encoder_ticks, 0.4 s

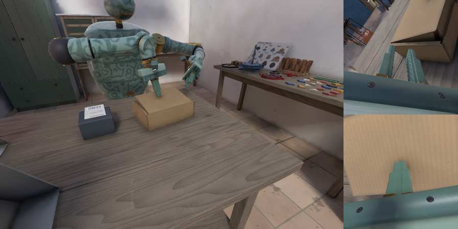R joints 110 16 -88 94 116 -100 110, 555 2 114, 16 13 -98, -1 -99 -13, 0. L joints 62 75 -60 127 78 -16 -49, 545 185 127, 61 -73 -31, -63 -21 -75, 22. Torso joints 170. Base. Camera 1139 -308 365, -73 48 -48, 55 83 -1
3299,2233,1048,3119,3371,906,3304,0,2759,2900,1363,3491,2936,1867,1490,22,170,0,0,2048

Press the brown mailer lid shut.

3270,2227,1044,3088,3388,912,3277,0,2686,2895,1513,3581,2757,1594,2112,22,170,0,0,2048
